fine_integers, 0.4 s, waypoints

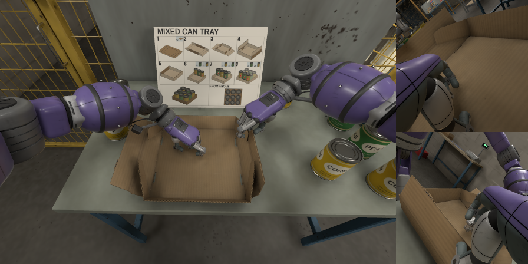R 461 -142 954, -15 26 -95, -47 83 30, 26, tips 14 20 105, 16 77 107, 6 44 74, -10 40 66. L 466 31 854, -5 -15 -99, 37 92 -15, 29, tips 16 -17 107, 16 -77 108, 6 -43 75, -10 -40 66. Base. Head 1 50. Camera 144 1 1351, 64 1 -77, 1 -100 0
46138,-14234,95403,7795,-29268,-4565,2583,1378,1972,10540,1625,7745,10734,602,4365,7407,-1004,4026,6590,46649,3145,85352,-5975,-30577,2405,2856,1552,-1688,10672,1616,-7743,10757,630,-4347,7476,-957,-4005,6601,0,0,0,119,8733

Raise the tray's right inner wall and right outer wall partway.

46303,-10125,95630,7803,-29239,-4627,2756,1501,1670,10582,1629,7775,10735,601,4386,7436,-1003,4026,6598,46511,3229,84163,-6012,-30397,2693,3212,1518,-1369,10750,1574,-7748,10762,603,-4388,7434,-979,-4006,6634,0,-5,-2,115,8732
